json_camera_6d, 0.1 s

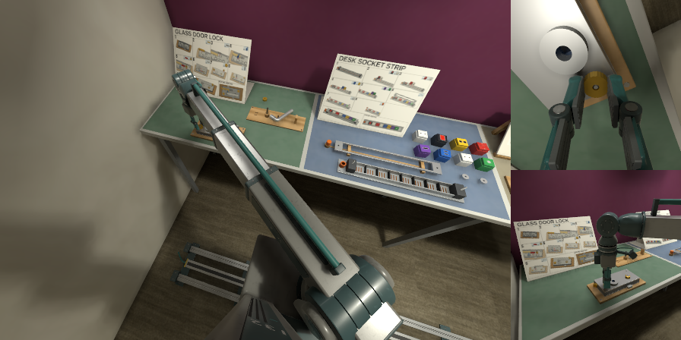R -266 -217 932, 0 50 86, -67 64 -37, 22. Camera 1642, 0 -50 -86
{"arm": {"position": [-0.266, -0.217, 0.932], "rotation": [0.741, 0.580, -0.338, -0.671, 0.641, -0.372], "gripper": 0.022}}

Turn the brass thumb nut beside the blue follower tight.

{"arm": {"position": [-0.266, -0.217, 0.932], "rotation": [0.758, 0.563, -0.328, -0.652, 0.656, -0.381], "gripper": 0.032}}
